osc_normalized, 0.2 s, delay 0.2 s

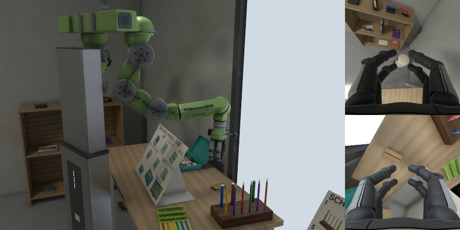R 369 -411 933, -10 -2 -100, -93 -35 10, 24, tips 19 -20 146, 18 20 147, -18 20 147, -18 -20 147. L 379 621 1322, 42 61 -67, 90 -35 25, 25, tips 18 21 147, 18 -20 147, -18 -20 147, -18 20 147. Base. Camera -743 -1280 1489, 66 71 -24, 73 -68 0

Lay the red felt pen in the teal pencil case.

[-0.134, -0.251, 0.016, 0.031, -0.030, 0.180, 0.62, 0.000, 0.000, 0.000, 0.000, 0.000, 0.000, 0.000, 0.000, 0.000, 0.000, 0.000, 0.000, 0.001, -0.002, 0.001, 0.000, 0.000, 0.000, 0.60, 0.000, 0.000, 0.000, 0.000, 0.000, 0.000, 0.000, 0.000, 0.000, 0.000, 0.000, 0.000, 0.000, 0.000, 0.000]
